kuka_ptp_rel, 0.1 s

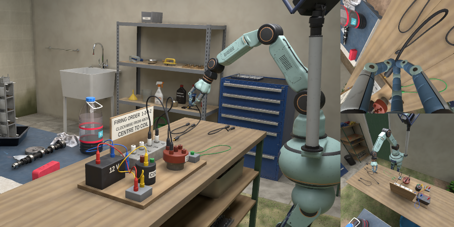R joints 7 26 97 24 29 143, 616 -34 1055, 44 13 -89, -88 -15 -46, 0, tips 0 -14 148, 5 2 149, -5 1 149. Torso joints 311. Base. Camera -277 1820 1491, 48 -85 -24, -87 -50 3

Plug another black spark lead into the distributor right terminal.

PTP_REL {A1 -0.59, A2 -3.58, A3 2.64, A4 0.64, A5 -3.16, A6 -2.54}
GRIP(22.0)
